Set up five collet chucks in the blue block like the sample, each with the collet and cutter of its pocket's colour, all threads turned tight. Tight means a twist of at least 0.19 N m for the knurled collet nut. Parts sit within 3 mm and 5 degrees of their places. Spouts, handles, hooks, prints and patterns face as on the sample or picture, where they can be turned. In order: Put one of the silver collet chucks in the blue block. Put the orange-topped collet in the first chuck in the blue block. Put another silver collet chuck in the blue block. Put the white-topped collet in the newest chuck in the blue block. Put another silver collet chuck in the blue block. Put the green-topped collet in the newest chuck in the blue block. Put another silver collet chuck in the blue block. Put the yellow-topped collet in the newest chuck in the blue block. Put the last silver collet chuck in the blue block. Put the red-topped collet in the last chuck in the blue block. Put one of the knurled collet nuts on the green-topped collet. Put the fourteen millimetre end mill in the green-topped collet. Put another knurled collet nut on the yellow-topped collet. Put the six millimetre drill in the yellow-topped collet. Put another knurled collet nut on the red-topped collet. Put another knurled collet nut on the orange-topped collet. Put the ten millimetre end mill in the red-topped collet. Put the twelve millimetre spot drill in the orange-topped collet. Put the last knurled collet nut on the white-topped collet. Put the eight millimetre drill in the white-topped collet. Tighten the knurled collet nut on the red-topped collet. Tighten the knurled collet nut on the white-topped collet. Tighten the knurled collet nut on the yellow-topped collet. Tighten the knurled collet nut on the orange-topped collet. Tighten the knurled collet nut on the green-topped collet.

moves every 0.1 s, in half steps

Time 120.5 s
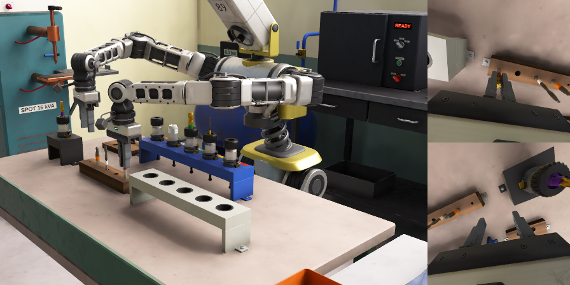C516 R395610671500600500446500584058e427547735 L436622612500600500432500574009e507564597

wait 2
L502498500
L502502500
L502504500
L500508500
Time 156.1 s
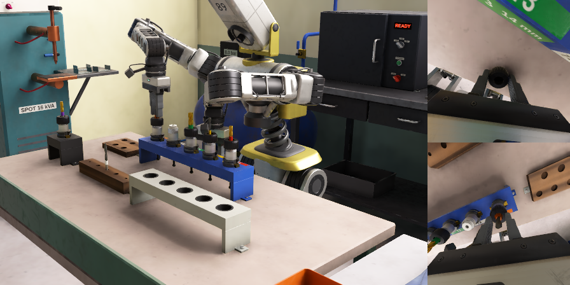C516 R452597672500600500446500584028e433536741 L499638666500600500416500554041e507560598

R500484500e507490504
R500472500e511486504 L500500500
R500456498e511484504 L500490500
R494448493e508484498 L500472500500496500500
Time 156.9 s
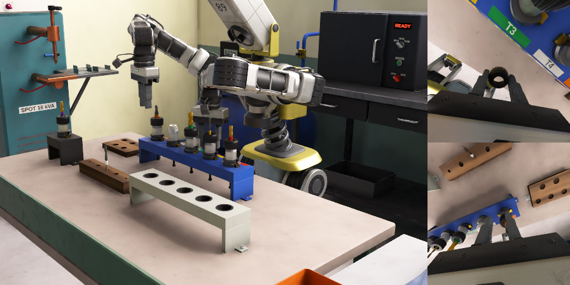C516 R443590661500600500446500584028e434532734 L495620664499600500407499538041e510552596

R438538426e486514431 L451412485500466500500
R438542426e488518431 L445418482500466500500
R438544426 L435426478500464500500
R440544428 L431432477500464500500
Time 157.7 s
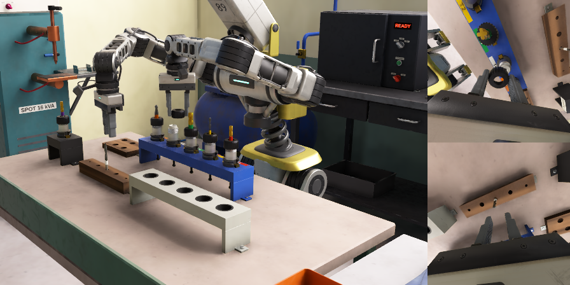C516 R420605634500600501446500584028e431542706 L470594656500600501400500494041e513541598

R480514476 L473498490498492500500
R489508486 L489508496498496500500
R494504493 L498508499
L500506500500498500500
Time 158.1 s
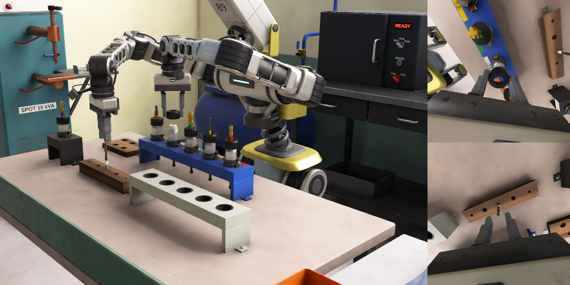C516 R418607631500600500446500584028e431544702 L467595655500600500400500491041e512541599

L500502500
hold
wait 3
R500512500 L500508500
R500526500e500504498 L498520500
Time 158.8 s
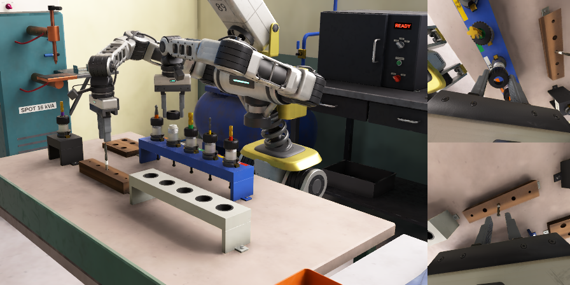C516 R418608631500600500446500584028e431544702 L467595655500600500400500490041e512541599

R500548500 L498530500
R500560500 L500530500
R500562500 L500526500
R500554500 L500520500
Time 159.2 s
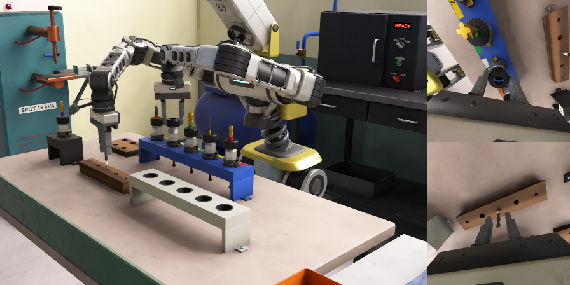C516 R418619631500600500446500584028e430549701 L467602655500600500400500490041e511544598

R500538500 L500514500
R500524500500500500472 L500510500
R500512500 L500506500
hold
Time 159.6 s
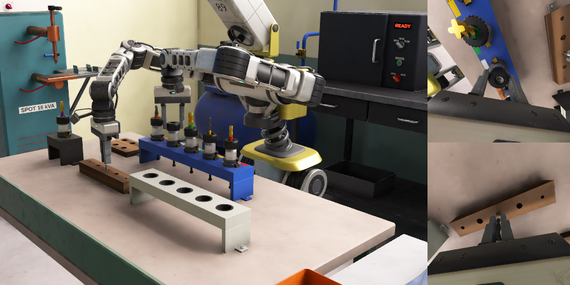C516 R418625631500600500446500584007e429552700 L467604655500600500400500490041e511546598

hold
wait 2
L500500500500500500516
L500498500
hold
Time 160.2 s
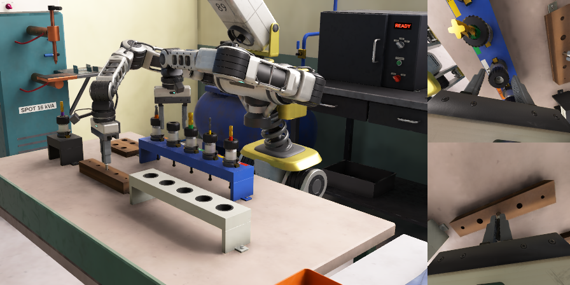C516 R418625631500600500446500584007e429552700 L467604655500600500400500491057e511545598

L500496500
L500496500
L500492500
L500482500
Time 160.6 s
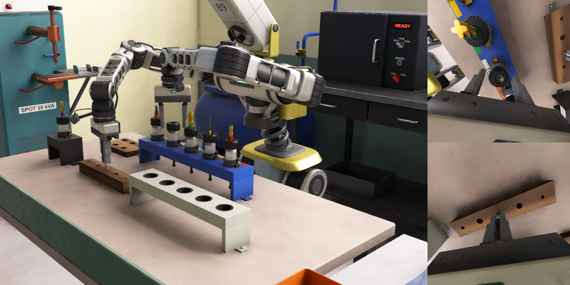C516 R418625631500600500446500584007e429552700 L467603655500600500400500490057e511545598

R500500500 L500466498
R500488500 L502442489500492500500
R500472500 L509426475500484500500
R500454498 L517430449500478500500
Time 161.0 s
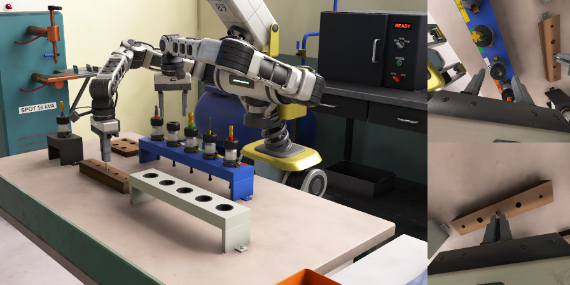C516 R418622631500600500446500584007e429551700 L468592653500600500401500485057e514540597

R502444500 L523446423500476500500e557474454
R502442501 L527468405502472500500e565486444
R509442504 L532486396500470500500
R532440515e508460525 L531502394500470500500
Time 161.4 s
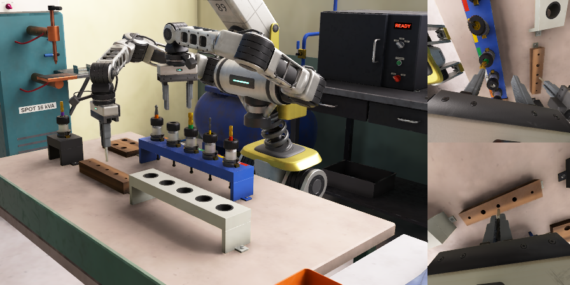C516 R418612632500600500446500584007e430545702 L473584637500600500405500468057e527537586

R556438528e508452535 L532508396500470500500
R573442539e510452543 L532510396500470498500
R581446541 L532510396500470498500
R586450542 L531512394500468500500
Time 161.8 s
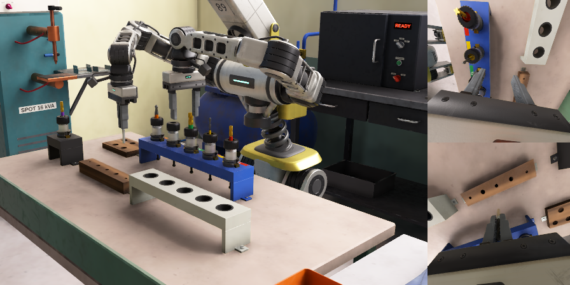C516 R433598639500600500446500584007e433535711 L480586611500600501416500445057e542541575

R588450543 L531510394498468500500
R588454545 L532510396498468500500
R586456544e519464530 L532510396500468500500
R583462540e520464526 L531510394500468500500
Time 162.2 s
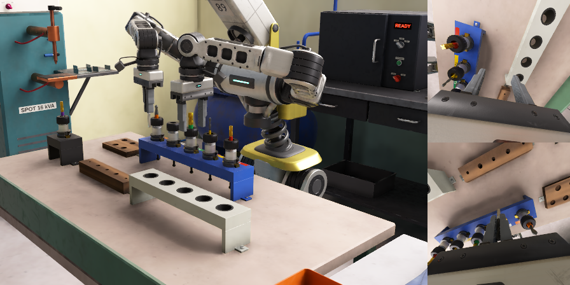C516 R452588648500600500446500584007e436528718 L486588589499600501432500427057e555546569

R576470536e517472521 L531510394500470498500
R563486531e513482513 L530510397498472499500
R547498524 L530510399498472500500
R530506514 L527510403498474500500
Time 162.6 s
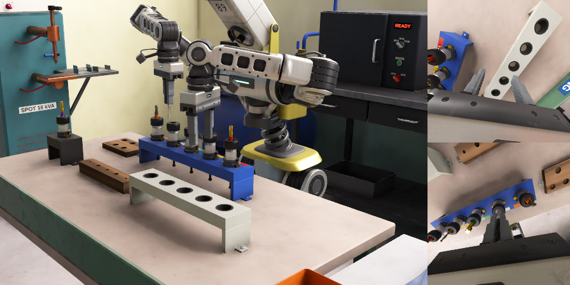C516 R465584655500600500446500584007e439524721 L493590566500600500450500414057e564549567

R513508505 L525508414500478500500e518504498
R504508501 L521506430500484500500
L516504445498488500500
L510504465498492500500
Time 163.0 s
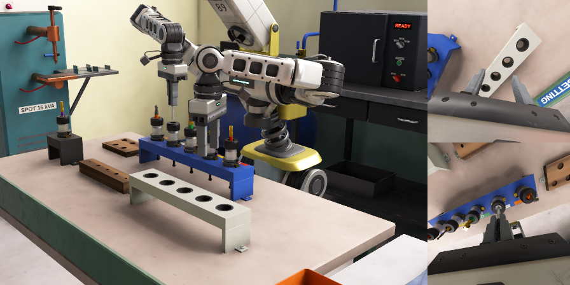C516 R467586655500600500446500584007e439524721 L497592550500600500461500408057e566550566

L505502478
L502500489500498500500
hold
hold
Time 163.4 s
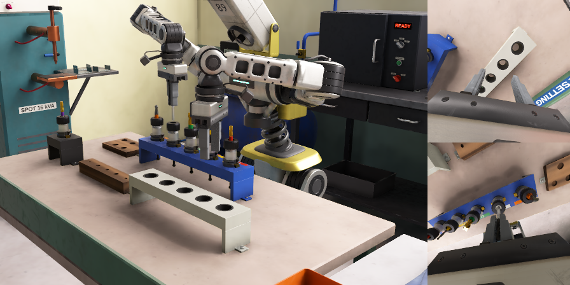C516 R467586655500600500446500584007e439524721 L498592547500600500463500407057e566551566

hold
R500508500
R500516498
R500522498
R500522500
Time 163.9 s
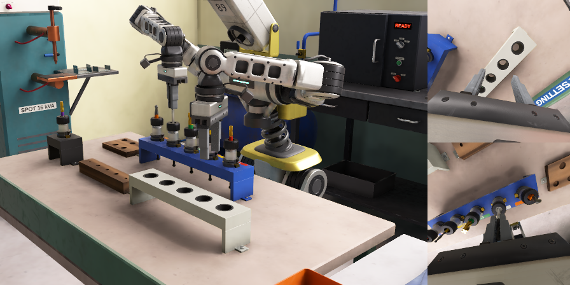C516 R467589655500600500446500584007e438525720 L498592547500600500463500407057e566551566

R499522502
R500522500
R500524500
R500524500
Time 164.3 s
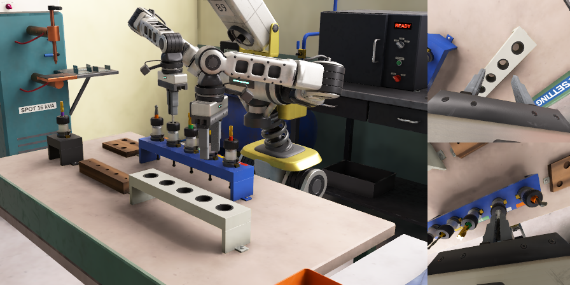C516 R467593655500600500446500584007e437526719 L498592547500600500463500407057e566551566

R500522500e499500496
R500520500
R500518500
R500514500
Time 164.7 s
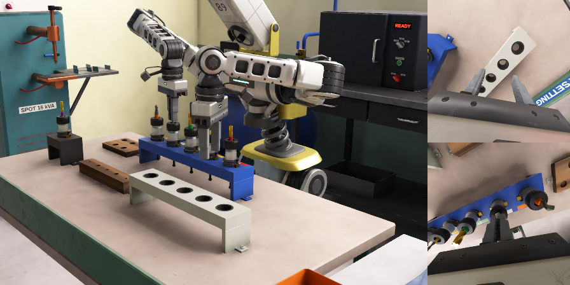C516 R467598655500600500446500584007e436527718 L498592547500600500463500407057e566550566

R500508500
hold
hold
R500502500500500500540 L504498516500496500500
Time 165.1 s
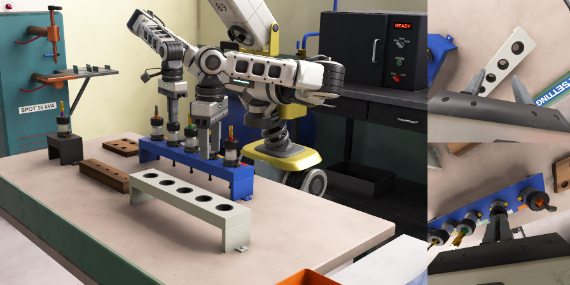C516 R467599655500600500446500584007e436527718 L498592548500600500464500407057e566550566

R500500500500500500540 L508496533500490500500
R500498500498500500540 L512490559500478500500
R500498500500498500513 L516486580500468500500
R500500500500490500500 L521484590500464500500
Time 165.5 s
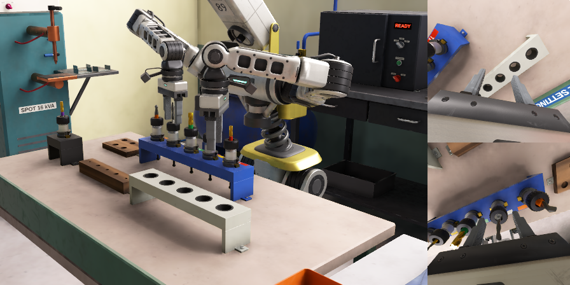C516 R467599655500600500445500584058e436527718 L501590562499600500481500402057e571550566

R500502500500482500500 L520486588500462500500
R500504500500478500500 L520486586502462500500
R500504500500476500500 L519486584502460500500e512480507
R500504500500472500500 L519488584501460498500
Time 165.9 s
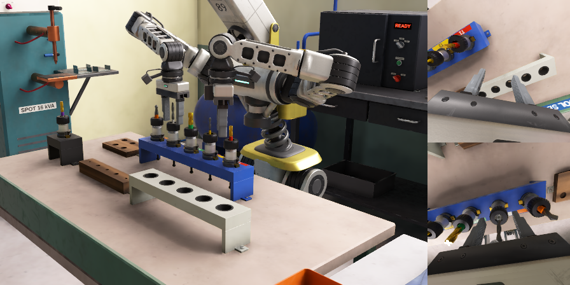C516 R467599655500600500432500573058e435529718 L506587580499600500509500400057e575547567

R500504500500466500500 L520488586501460498500
R500504500500460500500 L518490588502462500500
R500504500500458500500e496508499 L518494586500462500500
R500504502500458500500 L518504580500466500500
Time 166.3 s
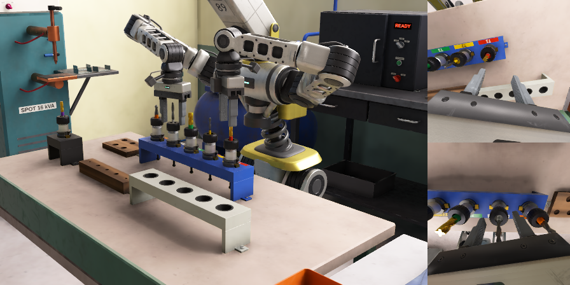C516 R467600655500600500414500550058e434531718 L510585598500600499536499407057e575543569

R500504500500458500500 L516516570502472500500
R500504500500458500500 L511536547502482500500
R500504500500460500500 L503556522502490500500
R500504500500460500500e496506499 L499562506
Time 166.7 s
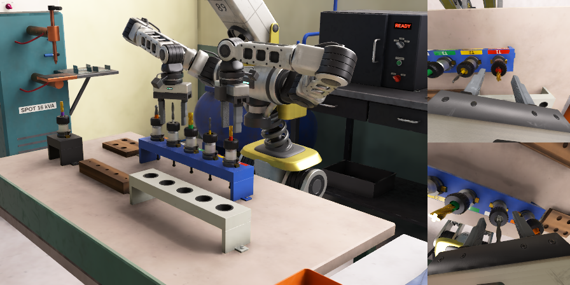C516 R467601655500600500402500522058e432534717 L512594607500600500547500412057e573543569

R500504500500462500500 L500556500500498500500
R500504500500468500500 L500540498
R500506500500474500500 L500526500500496500500
R498504500500478500500 L500512500500476502500e503496503
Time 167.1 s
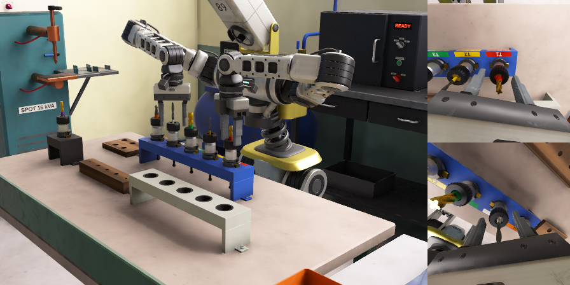C516 R467602655500600500400500501058e431536717 L512602607500600500548500413057e572546568

R500504500500482500500 L500506500500454500500
R500502500500488500500 L500504500500428500500
L500504500500408500500
R500500500500498500500 L500504498500400500500
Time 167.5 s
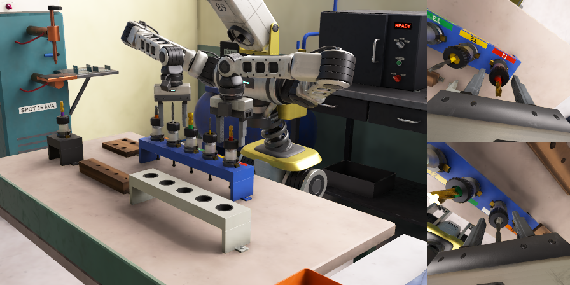C516 R467602655500600500400500491058e431537717 L512603607500600500584500446057e573545568

L500504500500398500500e503484505
L500504500500398500500
L500504500500402500500
L500504500500420500500
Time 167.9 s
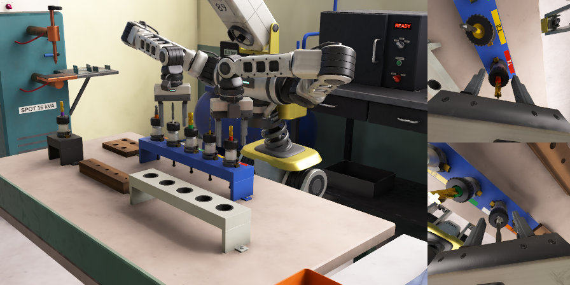C516 R467602655500600500400500491058e431537717 L512604606500600500597500524057e573542569

L500502500500442500500
L500502500500466500500
L500502500500484500500
hold
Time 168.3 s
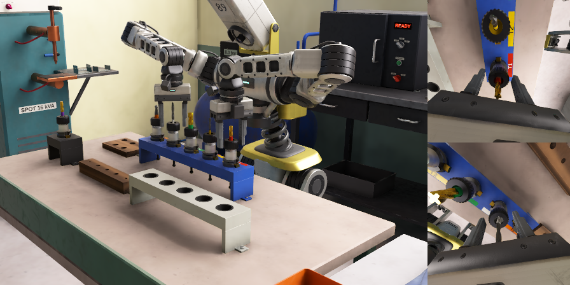C516 R467602655500600500400500491058e431537717 L512604606500600500589500545057e573542569

hold
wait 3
R500500500500500500460 L500500500500500500460
R500500498500500500460 L502500500500500500460
R500500498500500500460 L502500500500500500460
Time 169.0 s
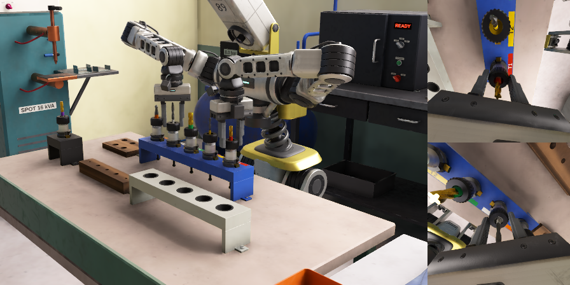C516 R467602655500600500400500491041e431537717 L512604606500600500589500545041e573542569

R500500498500500500490 L502500500500500500490
R500500498498500500490 L500500500500500500490
R500500498498500500490 L500500500500500500490
R500500500500514500500 L500500500500514500500
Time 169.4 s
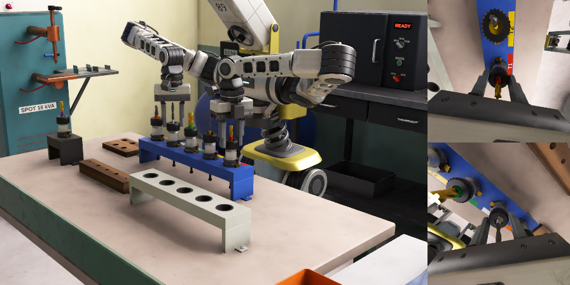C516 R467602655500600500400500492041e431537717 L512604606500600500590500544041e573542569

R500502500500538500500e506486501 L500502500500538500500e500498500
R500502500500566500500 L502502500500566500500
R500502500500590500500 L500502500500590500500
R500502500500606500500e516474500 L500502500500604500500
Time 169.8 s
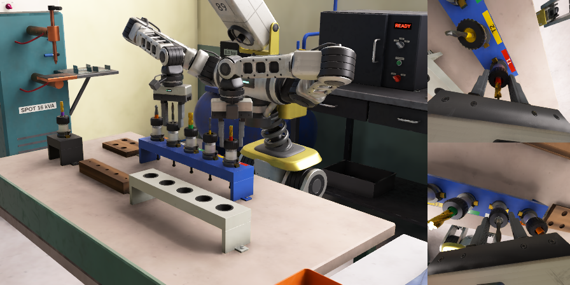C516 R467602655500600500410500544041e432534717 L512604607500600500600500492041e573543569

R500502500500610500500 L500502500500610500500
R500502500500612500500 L500502500500612500500e497512497
R500502500500612500500e520470499 L500502500500612500500
R498502500500612500500 L500502500500612500500
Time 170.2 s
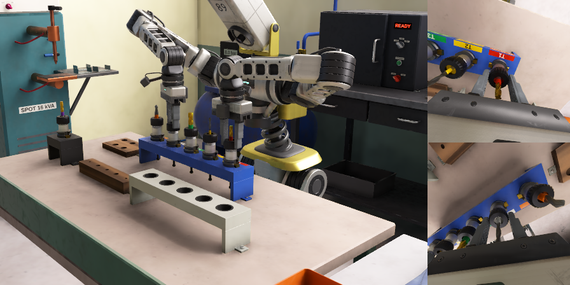C516 R467602655500600500471500596041e436527717 L512604606500600500562500422041e573546568

R498502500500610500500e522470499 L500502500500612500500
R498502500500610500500 L500502500500612500500
R498502500500612500500e526468498 L500502500500612500500e497510497
R499502502500612500500 L498502500500612500500
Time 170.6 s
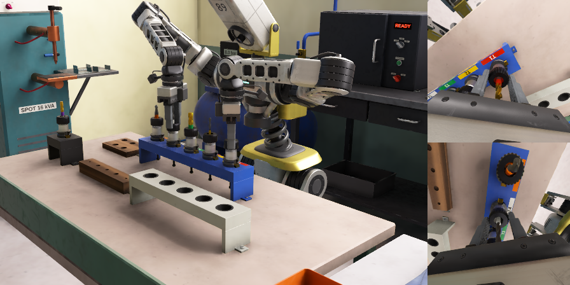C516 R467603655500600500550500587041e441521717 L512604606500600500485500401041e572548567

R499502502500612500500e534464496 L498502500500612500500
R499502502500610500500 L498502500500612500500
R499502502500610500500e526476496 L500502500500610500500e500510498
R500502502502612500500e507496496 L500502500500610500500
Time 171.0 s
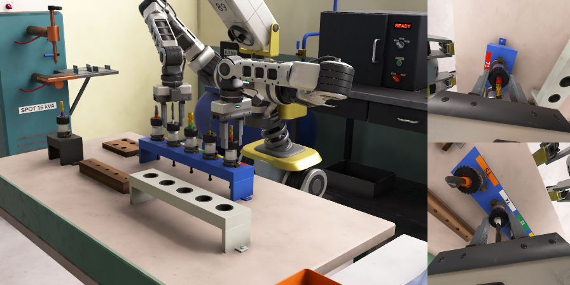C516 R467603655500600499597500523041e447515716 L512604606500600500418500443041e571551566

R500502502502612500500e500502498 L500502502500612500500
R500502502502610500500e500500498 L500502502500612500500
R500502502500610500500e500500498 L500502502500612500500
R500502502500612500500e496502501 L500502502500612500500
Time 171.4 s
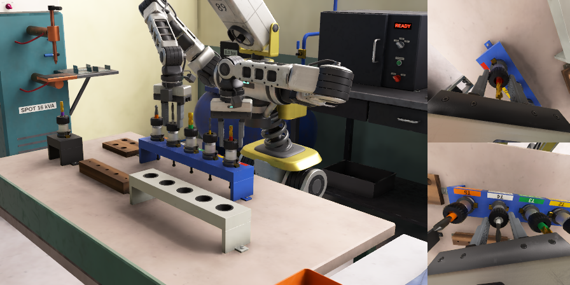C516 R467603655499600500584500445041e448514716 L512604606500600500402500521041e571553566

R500502502500612500500e498502500 L500502502500612500500
R502502501500612498500e502498500 L500502502500612500500
R502502501500612498500e502498500 L500502502500612500500
R502502501500610498500e498502499 L500502502500612500500
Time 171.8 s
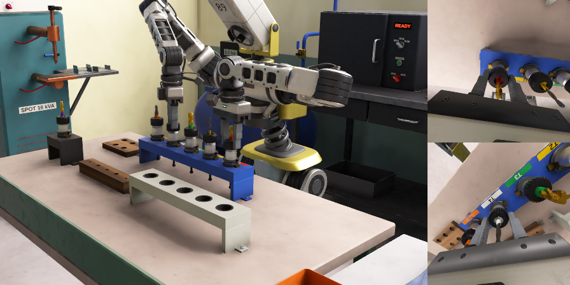C516 R467603655500600500517500401041e448514716 L512604606499600500449500586041e571555565

R502502500500610500500e498502499 L500502500500612498500
R502502500500600500500e500502500 L502502500500600498500
R502502500500582498500 L502502500500580500500
R502502500500552498513 L502502500500552500513
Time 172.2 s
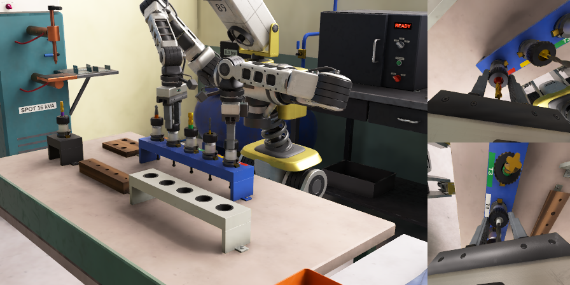C516 R467603655500600500452500412041e449514716 L512605606499600500512500599042e570558565

hold
R502502500500502500500 L500500500
R502502500500496500500 L498500500500496500500
R502502500500482500500 L500500500500482500500
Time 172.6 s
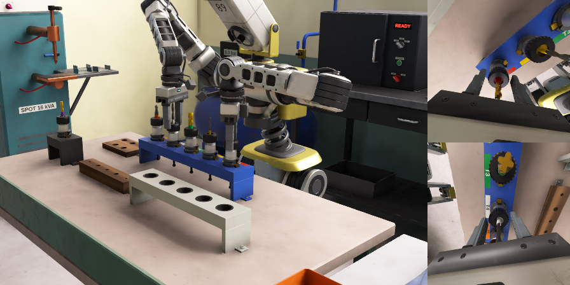C516 R467603655500600500450500413054e449513716 L512605607500600500515500599054e570558565

R500502500500460500500 L500500500500462500500
R498500500500436500500 L500500500500438500500e502490501
R500498498500414500500 L500500500500414500500
R500500498500400500500 L500500500500400500500
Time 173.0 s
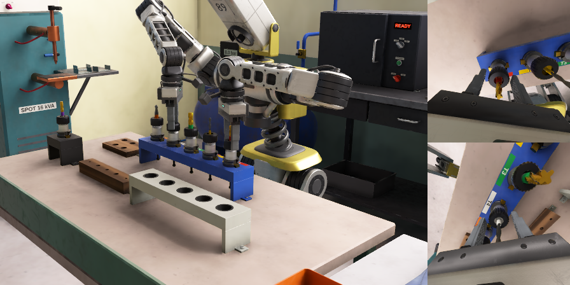C516 R467603655500600500500500400054e445517716 L512605606500600500464500593054e570557565

R500500500500396500500 L500500500500396500500e502490501
R500500500500396500500 L498500500500394500500
R500500500500396500500 L500500500500394500500
R500500500500394500500e478528503 L500500500500396500500e503488503
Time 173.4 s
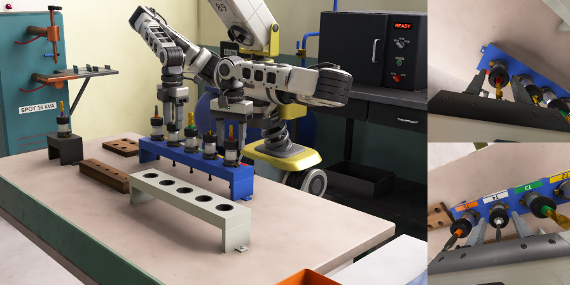C516 R467603655500600500570500428054e438524717 L512605606500600500409500542054e571555565

R500500500500394500500 L500500500500396500500
R500500500500396500500 L500500500500394500500
R500500500500396500500e484526500 L500500500500394500500e504486501
R500500500500394498500 L500500500500394500500
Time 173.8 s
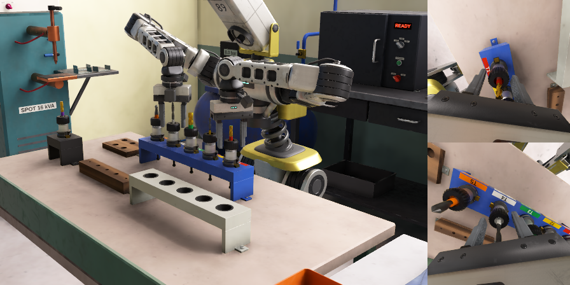C516 R467603655499600500600501497054e434530717 L512605606500600500406500466054e571552566

R500500500500394500500 L500500500500396500500
R500502500500396500500e487522499 L500500500500396500500
R500502500500396500500 L500500500500394500500
R500500500500396500500 L500500500500394500500e503486503
